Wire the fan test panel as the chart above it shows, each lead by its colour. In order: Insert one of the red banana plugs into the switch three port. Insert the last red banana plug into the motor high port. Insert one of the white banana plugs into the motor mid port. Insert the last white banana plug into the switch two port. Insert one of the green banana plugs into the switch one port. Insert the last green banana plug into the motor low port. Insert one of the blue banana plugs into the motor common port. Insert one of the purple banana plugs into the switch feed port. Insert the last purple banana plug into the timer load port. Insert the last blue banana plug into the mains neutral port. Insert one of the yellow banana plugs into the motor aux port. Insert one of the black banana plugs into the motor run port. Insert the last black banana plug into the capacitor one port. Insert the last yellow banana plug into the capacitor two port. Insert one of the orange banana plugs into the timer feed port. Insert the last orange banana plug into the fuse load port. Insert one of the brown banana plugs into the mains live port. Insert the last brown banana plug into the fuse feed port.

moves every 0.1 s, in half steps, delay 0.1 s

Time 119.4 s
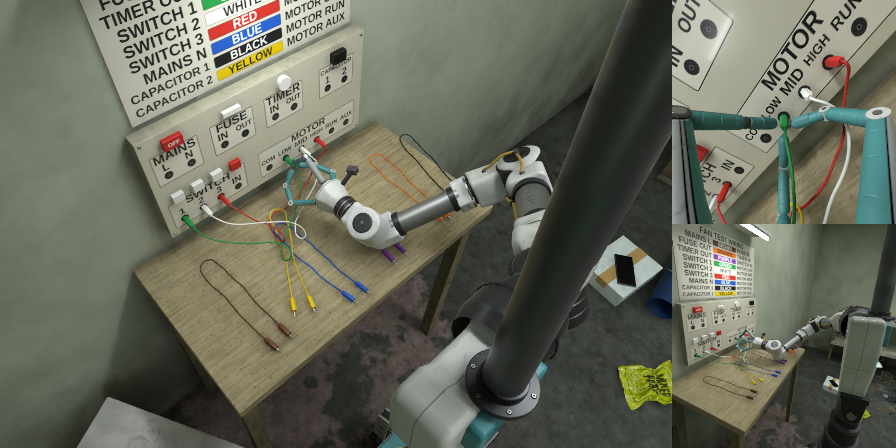C553 R474735476434504575512599506021t500483668i515509668m486508667e604700433

R498498498t500505500i496497499m504498500
Rt500505500i496497500m504498500
Rt500505500i496497500m504498500
Rt500505500i496497500m504498500
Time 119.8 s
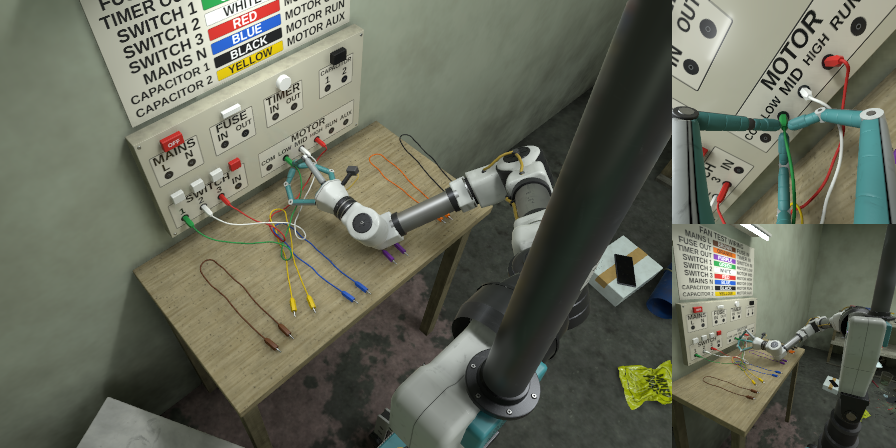C553 R474735476434504575512599506008t500490668i510506667m490505667e604700433

R498496500t500505500i496497500m504498500
R497496504t500505500i496498500m504498500
R494496509t500504497i495497497m505497497
R491496514t500505497i494496497m506496497
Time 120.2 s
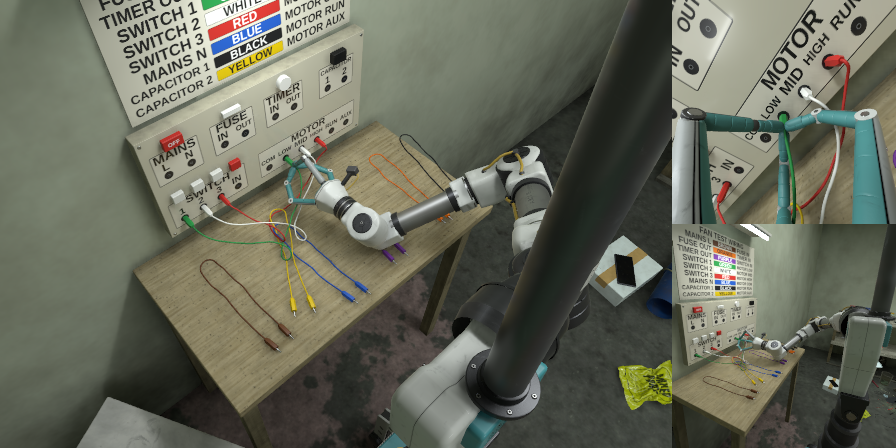C553 R474735476434504575512599506002t500495668i507504668m493505668e604700433

R488496520
R486494518
R487492516
R485494513
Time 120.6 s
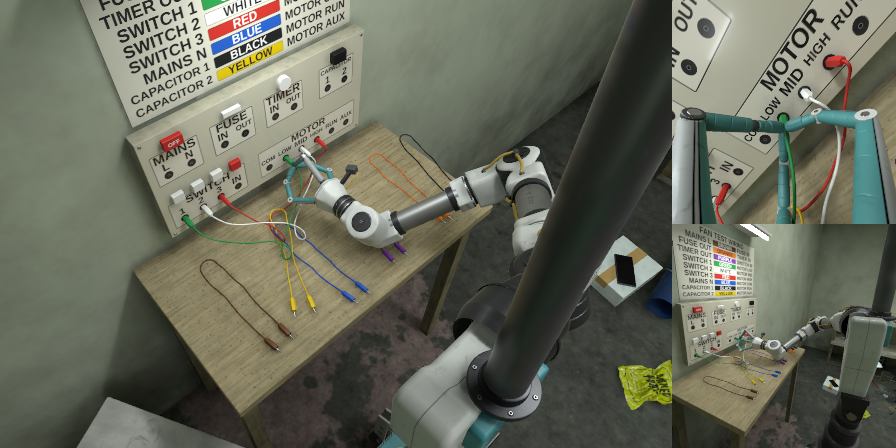C553 R473735477434504575512599506002t500495667i507504667m493504667e603700433

R485498513
R487500514
R489500514
hold
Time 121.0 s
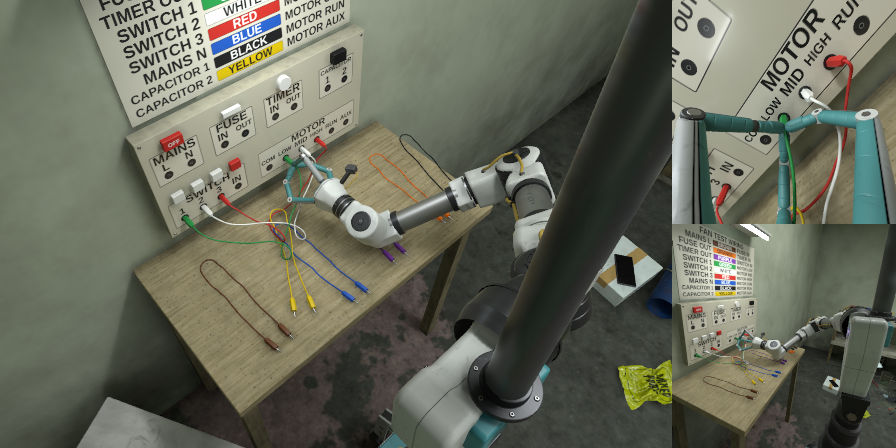C553 R473735477434504575512599506002t500495667i507504666m492505666e603700433

R489500514
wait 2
R492500511t500503499i495497499m505497499
R497500505t500495500i502501500m498501500
R500500502t500486501i510506501m491505501
R500498500t500484501i512508501m488507501
